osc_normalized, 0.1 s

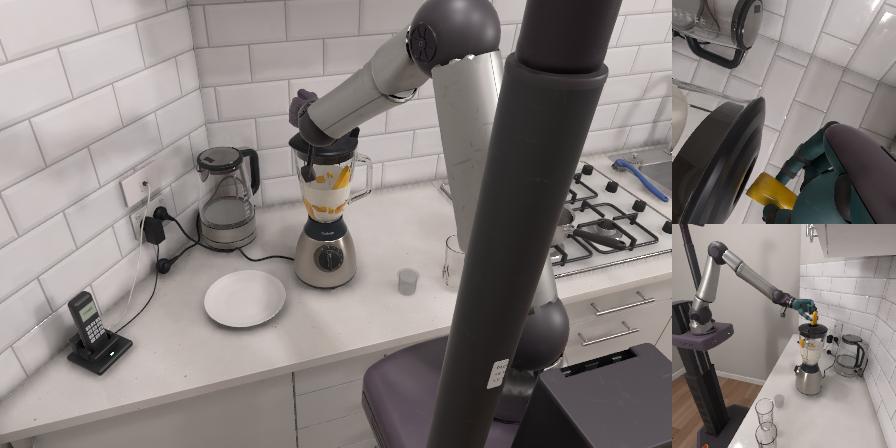R 705 62 1350, 61 -71 -36, 75 66 0, 10, tips 15 27 124, 16 61 126, 6 44 66, -10 42 59, -22 41 53. Camera -279 350 1805, 77 -25 -59, -30 -95 1

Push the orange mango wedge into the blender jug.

[0.001, 0.001, -0.045, 0.000, 0.000, 0.000, 1.00, 0.000, 0.000, 0.000, 0.000, 0.000, 0.000, 0.000, 0.000, 0.000, 0.000, 0.000, 0.000, 0.000, 0.000, 0.000]
